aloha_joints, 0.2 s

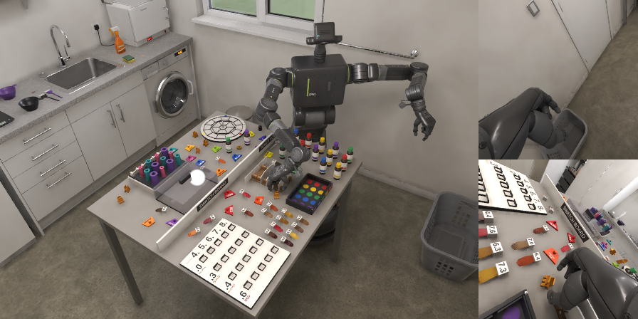R joints 92 20 -111 53 -107 95 -54, 601 -287 59, 0 0 -100, -2 -100 0, 28, tips 14 17 124, 15 76 125, 7 44 75, -10 40 66, -21 39 59. L joints 128 96 -122 124 58 -77 60, 378 460 155, 0 -1 -100, -88 -48 0, 19, tips 15 -23 124, 15 -71 126, 6 -44 74, -10 -40 66, -22 -39 60. Torso joints 337. Base. Camera 1890 -432 1313, -77 -2 -63, 3 100 -6
[2.239, 1.677, -2.137, 2.167, 1.016, -1.336, 1.050, 0.20, 0.015, -0.023, 0.124, 0.015, -0.071, 0.126, 0.006, -0.044, 0.074, -0.010, -0.040, 0.066, -0.022, -0.039, 0.060, 1.597, 0.348, -1.944, 0.926, -1.869, 1.657, -0.950, 0.29, 0.014, 0.017, 0.124, 0.015, 0.076, 0.125, 0.007, 0.044, 0.075, -0.010, 0.040, 0.066, -0.021, 0.039, 0.059, 0.337, 0.000, 0.000, 0.000]

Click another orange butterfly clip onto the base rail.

[2.239, 1.677, -2.137, 2.167, 1.016, -1.337, 1.050, 0.20, 0.015, -0.023, 0.124, 0.015, -0.071, 0.126, 0.006, -0.043, 0.075, -0.010, -0.040, 0.066, -0.021, -0.039, 0.060, 1.597, 0.354, -1.945, 0.933, -1.870, 1.656, -0.948, 0.30, 0.015, 0.017, 0.124, 0.015, 0.076, 0.125, 0.007, 0.044, 0.074, -0.010, 0.040, 0.065, -0.021, 0.039, 0.059, 0.337, 0.000, 0.000, 0.000]
